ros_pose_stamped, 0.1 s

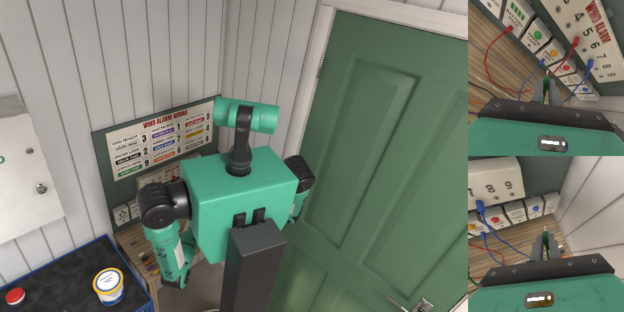R 590 -164 284, 69 -13 -71, 7 -97 25, 12. L 533 22 224, 77 18 -61, 56 -65 51, 12. Base. Camera -586 339 1342, 72 -36 -59, -39 -92 9
right_pose: {position: {x: 0.5895, y: -0.1644, z: 0.2845}, orientation: {x: 0.922, y: 0.079, z: 0.364, w: 0.102}}
right_gripper: {position: 0.0117}
left_pose: {position: {x: 0.5327, y: 0.0217, z: 0.2235}, orientation: {x: 0.801, y: 0.405, z: 0.430, w: 0.103}}
left_gripper: {position: 0.0117}
base: {forward: 0.0000, left: 0.0000, turn_left: 0.000}

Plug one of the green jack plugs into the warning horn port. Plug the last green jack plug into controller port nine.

right_pose: {position: {x: 0.5953, y: -0.1368, z: 0.2979}, orientation: {x: 0.914, y: 0.157, z: 0.364, w: 0.083}}
right_gripper: {position: 0.0000}
left_pose: {position: {x: 0.5504, y: -0.0183, z: 0.1993}, orientation: {x: 0.826, y: 0.346, z: 0.417, w: 0.153}}
left_gripper: {position: 0.0000}
base: {forward: -0.0001, left: 0.0000, turn_left: 0.000}
